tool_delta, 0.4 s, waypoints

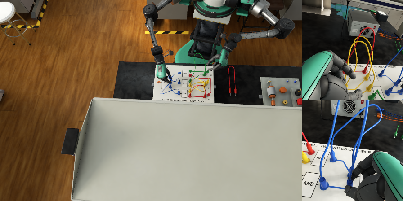R 23 1320 711, 50 86 -14, -28 0 -96, 0, tips 15 37 124, 18 59 125, 6 45 63, -10 43 56, -22 42 51. L 266 1197 730, -74 67 -7, -10 -1 100, 12, tips 15 -28 124, 15 -66 126, 6 -43 74, -10 -40 66, -21 -39 59. Base. Camera 1396, -8 92 39, 100 8 0

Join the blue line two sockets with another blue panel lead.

R498500504500500500501t503535481i505466481m500500500r500500500l500500500 L500500500500500500501t500500500i500500500m500500499r500500500l500500500 B500500500
